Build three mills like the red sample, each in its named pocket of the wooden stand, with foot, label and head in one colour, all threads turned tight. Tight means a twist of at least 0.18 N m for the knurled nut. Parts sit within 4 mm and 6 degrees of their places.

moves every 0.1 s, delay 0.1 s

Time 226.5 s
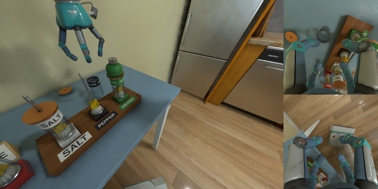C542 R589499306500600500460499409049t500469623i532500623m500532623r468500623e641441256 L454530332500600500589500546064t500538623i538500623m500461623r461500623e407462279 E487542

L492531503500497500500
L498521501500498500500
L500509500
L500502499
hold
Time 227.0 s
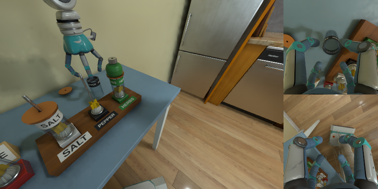C542 R589499306500600499460499409049t500469623i532500623m500532623r468500623e641441256 L449545335500600499586500551064t500538623i538500623m500461623r461500623e407471279 E487542

hold
L502504499
L502511499
L502517499
L501518499
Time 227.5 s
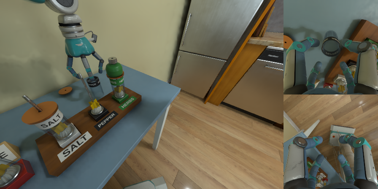C542 R589499306500600500460499409049t500469623i532500623m500532623r468500623e641441256 L450547335500600500586500551064t500538623i538500623m500461623r461500623e408472279 E487542

L501515498
L500509499
L500504499
hold
hold
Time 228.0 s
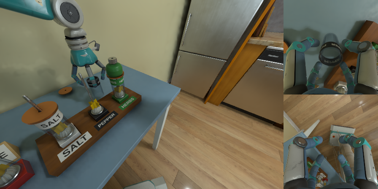C542 R589499306500600499460499409049t500469623i532500623m500532623r468500623e641441256 L450554334500600500586500551064t500538623i538500623m500461623r461500623e409476279 E487542

hold
Lt500492500i492500500m500508500r508500500
Lt500488500i488500500m500512500r512500500
Lt500488500i488500500m500512500r512500500
Lt500489500i488500500m500512500r512500500
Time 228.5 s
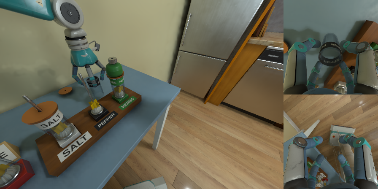C542 R589499306500600499460499409049t500469623i532500623m500532623r468500623e641441256 L450554334500600500586500551057t500535623i536500623m500464623r464500623e409476279 E487542

Lt500497499i496500499m500505499r505500499
Lt500494497i491500496m500511496r510500496
Lt500489495i484500493m500517492r516500493
Lt500490496i487500495m500514494r513500495
Lt500490496i486500495m500515494r514500495
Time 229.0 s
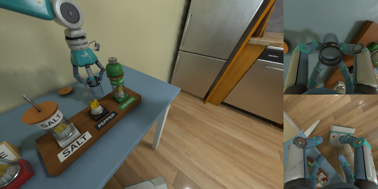C542 R589499306500600499460499409049t500469623i532500623m500532623r468500623e641441256 L450554334500600500586500551041t500527623i528500623m500472623r473500623e409476279 E487542

Lt500489496i485500494r514500494
hold
L500498500
L500492500
L500483499
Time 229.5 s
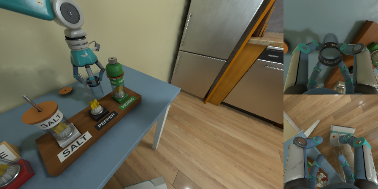C542 R589499306500600499460499409049t500469623i532500623m500531623r468500623e641441256 L450554334500600500586500551041t500527623i527500622m500472623r473500623e409476279 E487542

L501472498
L502463496
L503455492
L505452488
L507451483
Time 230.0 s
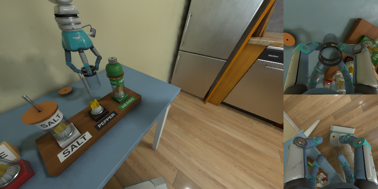C542 R589499306500600499460499409049t500469623i532500623m500532623r468500623e641441256 L450539333500600500586500551041t500527623i527500622m500472623r473500622e406467278 E487542

L508452479
L509454476
L510457474e493470492
L512459471e493472491
L513460469500500500500e494475491
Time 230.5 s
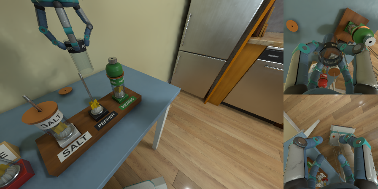C542 R589499306500600499460499409049t500469623i532500623m500532623r468500623e641441256 L455515322500600500586500551041t500527623i527500622m500472623r473500622e400451275 E487542

L513463468
L513468468
L512480471
L509493476
L506504485
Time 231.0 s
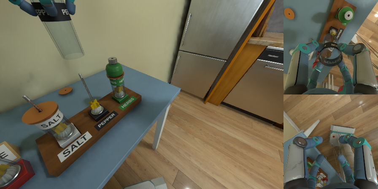C542 R589500306500600499460499409049t500469623i532500623m500532623r468500623e641441256 L461498305500600500586500551041t500527623i527500622m500472623r473500622e397440270 E487542

L503510493
L501509498
hold
hold
hold
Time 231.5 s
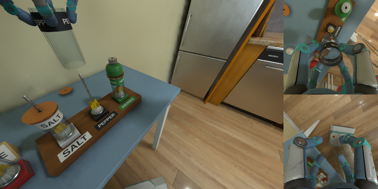C542 R589500306500600499460499409049t500469623i532500623m500531623r468500623e641441256 L463501301500600500586500551041t500527623i527500622m500472623r473500622e397441270 E487542

L500508499
L500519499
L500531498
L501539498
L501544498
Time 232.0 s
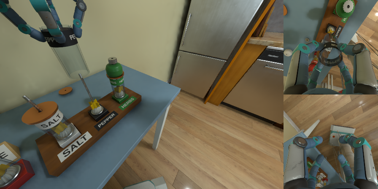C542 R589499306500600500460499409049t500469623i532500623m500532623r468500623e641441256 L463509301500600500586500551041t500527623i527500622m500472623r473500622e397445272 E487542

L501544499e503522506
L500544499
L500542499
L500535499
L500525499
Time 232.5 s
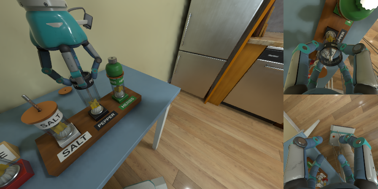C542 R589499306500600499460499409049t500469623i532500623m500532623r468500623e641441256 L463533301500600500586500551041t500527623i527500622m500472623r473500622e398458275 E487542

L500516499
L500510499i485501495m501516494r514501495
hold
L500500500
hold
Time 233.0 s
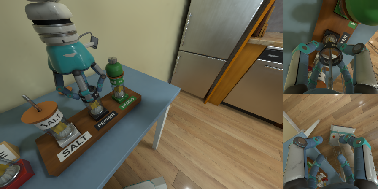C542 R589499306500600500460499409049t500469623i532500623m500532623r468500623e641441256 L463542301500600500586500551041t500527623i527500622m500472623r473500622e399464276 E487542

hold
Lt500492497i489501496m501512496r510501497
Lt500497499i496500499m500504499r504500499
Lt500501500i501500500m500499500r499500500
Lt500502500i502500500m500498500r498500500
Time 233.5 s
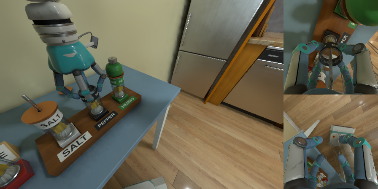C542 R589499306500600499460499409049t500469623i532500623m500532623r468500623e641441256 L463542301500600500586500551042t500527623i528500623m500472623r473500623e399464276 E487542

Lt500503500i503500500m500497500r497500500
L500498499t500504500i504500500m500496500r496500500
L500490499t500512500i512500500m500488500r488500500
L501480500
L501467500m500492500
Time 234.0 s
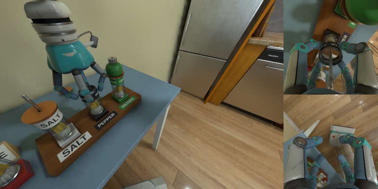C542 R589499306500600499460499409049t500469623i532500623m500532623r468500623e641441256 L463541301500600500586500551053t500533623i533500623m500467623r467500623e399463275 E487542

L500457499
L497455501
L493461504
L482476511
L470491520
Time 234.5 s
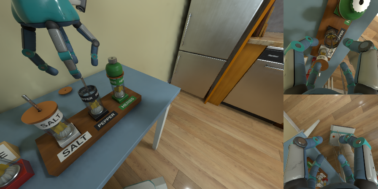C542 R589499306500600500460499409049t500469623i532500623m500532623r468500623e641441256 L462521302500600500586500551069t500541623i541500623m500459623r459500623e397452273 E487542

L462506526
L459515528e485510492
L459520528e489510494
L459522527e492513496
L460525526e494518498
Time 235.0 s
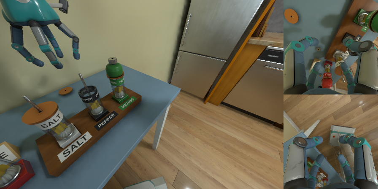C542 R589500306500600500459499409049t500469623i532500623m500532623r468500623e642441256 L443525316500600500586500551069t500541623i541500623m500459623r459500623e389455269 E487542

L461526526
L462527526
L463528525
L464530525
L466533523
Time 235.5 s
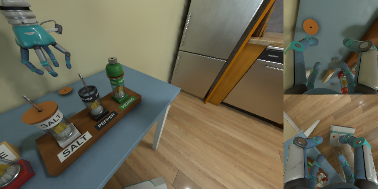C542 R589499306500600500460499409049t500469623i532500623m500532623r468500623e641441256 L424538329501600499586500551069t500541623i541500623m500459623r459500623e388465269 E487542

L470535520
L476535516
L485529510
L493520504
L498509501
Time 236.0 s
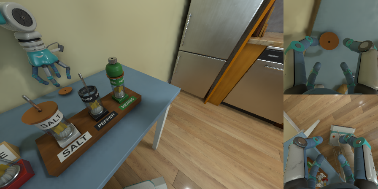C542 R589499306500600499460499409049t500469623i532500623m500531623r468500623e641441256 L407558340501600500586500551069t500541623i541500623m500459623r459500623e396480272 E487542

hold
L500499499
hold
hold
hold
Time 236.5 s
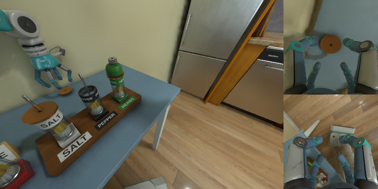C542 R589499306500600500460499409049t500469623i532500623m500532623r468500623e641441256 L407561341500600500586500551069t500541623i541500623m500459623r459500623e398482273 E487542

L500505500
L500513500
L501521500
L501522500
L501518499
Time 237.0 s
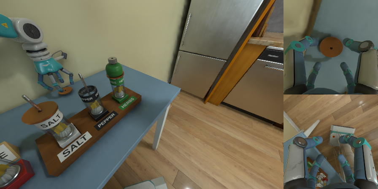C542 R589499306500600499460499409049t500469623i532500623m500532623r468500623e641441256 L407567341500600500586500551069t500541623i541500623m500459623r459500623e401486273 E487542

L500511499
L500505499
hold
hold
L501500500t500496500i496500500m500504500r504500500
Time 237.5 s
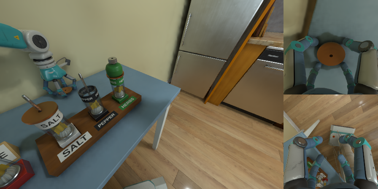C542 R589499306500600499460499409049t500469623i532500623m500532623r468500623e641441256 L407573341500600500586500551069t500541623i541500623m500459623r459500623e405490274 E487542

Lt500488500i488500500m500512500r512500500
L501501500
Lt500490500i488500500m500512500r511500500
Lt500499499i498500499m500503499r503500499
L501501499t500495498i492500497m500509497r509500497
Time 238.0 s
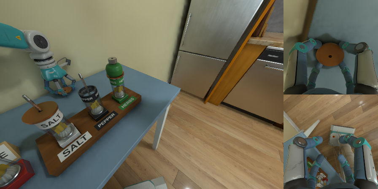C542 R589499306500600500460499409049t500469623i532500623m500532623r468500623e641441256 L407573341500600500586500551053t500532623i533500623m500465623r467500623e406491274 E487542

Lt500491496i485500495m500516495r515500495
L501499499r515500495
L501493499t500491497
L501484498
L508473494m500514496
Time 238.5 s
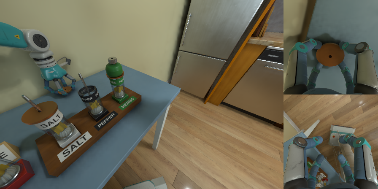C542 R589499306500600499460499409049t500469623i532500623m500532623r468500623e641441256 L407571341500600500586500551051t500531622i532500622m500467622r468500622e405490274 E487542

L516465488
L524461483500501500500
L528461480500502500500
L531461478
L532462477499502500500
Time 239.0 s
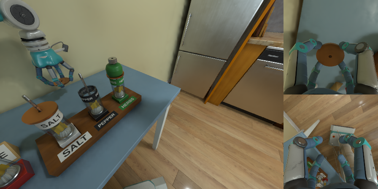C542 R589499306500600499460499409049t500469623i532500623m500531623r468500623e641441256 L417555334500600501587500550051t500531622i532500622m500467622r468500622e392475271 E487542

L533463476
L533463476500501500500
L533463477500501500500
L534464476500502499500
L534465476
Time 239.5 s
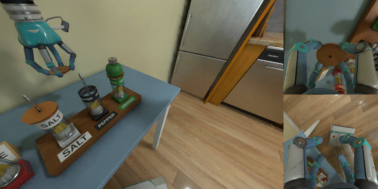C542 R589499306500600499460499409049t500469623i532500623m500532623r468500623e641441256 L434536322500600500588500547051t500531622i532500622m500467622r468500622e388462269 E487542

L533465476499502500500e508478503
L534466476e511477504
L535467476500501500500
L534469476500501500500
L531474478500502500500
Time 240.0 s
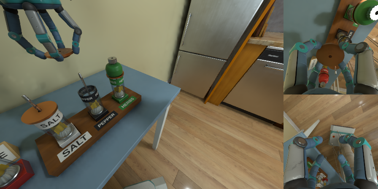C542 R589499306500600499460499409049t500469623i532500623m500532623r468500623e641441256 L454516308500600500589500545051t500531622i532500622m500467622r468500622e392450270 E487542

L524485483
L515496489
L508500494
hold
hold
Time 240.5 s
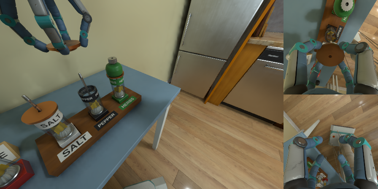C542 R589499306500600499460499409049t500469623i532500623m500532623r468500623e641441256 L463512301500600500590500544051t500531622i532500622m500467622r468500622e397446272 E487542

hold
L500506499
L500514499
L501521498
L501523499
L501521499
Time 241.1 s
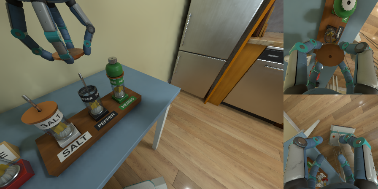C542 R589499306500600500460499409049t500469623i532500623m500532623r468500623e641441256 L463517301500600500590500543051t500531622i532500622m500467622r468500622e398449273 E487542

L500516499
L500511499
L500507499
hold
hold
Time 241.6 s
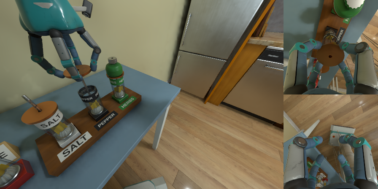C542 R589499306500600499460499409049t500469623i532500623m500532623r468500623e641441256 L463526301500600500590500543051t500531622i532500622m500467622r468500622e398454274 E487542

Li486501496r514501496
Li486501496r514501496
L500499499i486501496r514501496
L500505499i486501496r514501496
L500512499i486501496r514501496
L500517499i486501496r514501496
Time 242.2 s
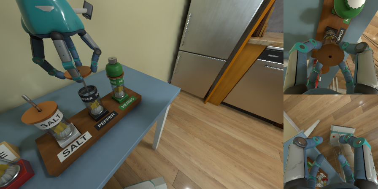C542 R589499306500600500460499409049t500469623i532500623m500532623r468500623e641441256 L463527301500600500590500543051t500531622i532500622m500467622r468500622e398455274 E487542

L500520500i486502496r514502496
L500517500i486502496r514502496
L500513499i486502496r514502496
L501509499i486502496r514502496
L500506499i486502496r514502496e502500501
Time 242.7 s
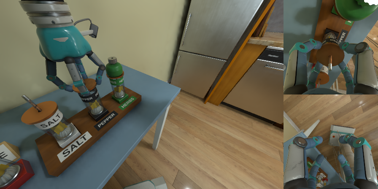C542 R589499306500600499460499409049t500469623i532500623m500532623r468500623e641441256 L463536301500600500590500543051t500531622i532500622m500467622r468500622e399460275 E487542

L500502499i486502496r514502496e500498500
Li486502496r514502496
Li486502495r514502495
Li486502495r514502495
Lt500493498i489501497m500511497r511501497
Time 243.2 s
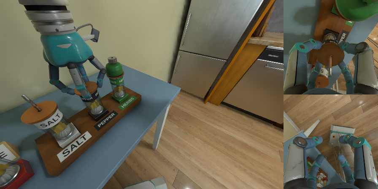C542 R589499306500600499460499409049t500469623i532500623m500532623r468500623e641441256 L463538301500600500590500543051t500531622i532500622m500467622r468500622e399461276 E487542

Lt500498499i496500499m500504499r504500499
L500499500500501500500t500501500i501500500m500499500r499500500
Lt500502500i502500500m500498500r498500500
L500499499500500500500t500503500i503500500m500497500r497500500
L500499499500499500500t500504500i504500500m500496500r496500500
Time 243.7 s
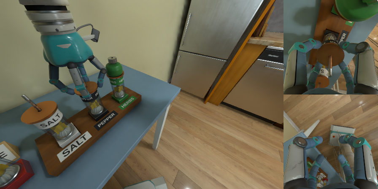C542 R589499306500600500460499409049t500469623i532500623m500532623r468500623e641441256 L463538301500600500590500543055t500533622i534500622m500465623r466500622e399461276 E487542

L500497499t500507500i507500500m500494500r493500500
L500490499t500506501i506500501r494500501
L500480499t500505501
L500467500
L499457499r499500500
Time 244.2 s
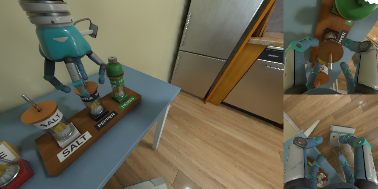C542 R589499306500600499460499409049t500469623i532500623m500531623r468500623e641441256 L463534301500600500590500543068t500540623i541500623m500459623r459500623e399458275 E487542

L493454497
L483458494m500500501
L467474491
L455491488
L449506486
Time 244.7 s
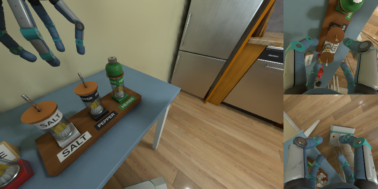C542 R589499306500600499460499409049t500469623i532500623m500532623r468500623e641441256 L456514299500600500590500543070t500541623i542500623m500458623r458500623e391447268 E487542

L449514486e464504467
L450520486e467506466
L451522487e471507466
L452524487
L453525487
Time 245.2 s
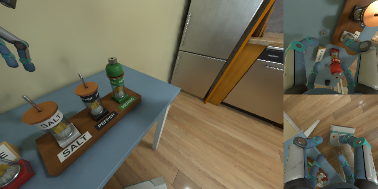C542 R589500306500600499459499409049t500469623i532500623m500531623r468500623e641441256 L428523292500600500590500544070t500541623i542500623m500459623r458500623e372450250 E487542

L453526487
L453527487
L453527487
L454527487
L455528488
